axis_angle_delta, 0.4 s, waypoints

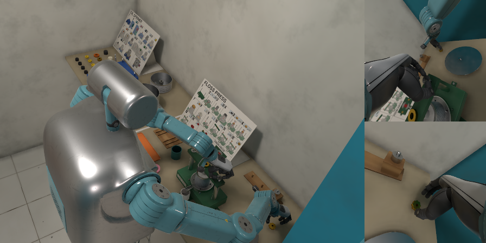R 623 -327 53, 0 0 -100, 89 -45 0, 44, tips 15 17 124, 24 76 125, 7 77 125. L 457 -104 198, 0 0 -100, -87 49 0, 9, tips 18 -29 107, 18 -63 109, 7 -44 68. Base. Camera -200 -653 1264, 45 58 -68, 84 -53 10

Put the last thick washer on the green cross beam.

right thumb: 0.0 0.0 0.0; index: 0.0 0.0 0.0; middle: 0.0 0.0 0.0
left position: 0.0 0.0 -1.0; gripper: 0.5; thumb: 0.0 -0.3 -0.2; index: 0.1 0.6 -0.2; middle: 0.0 0.0 0.0
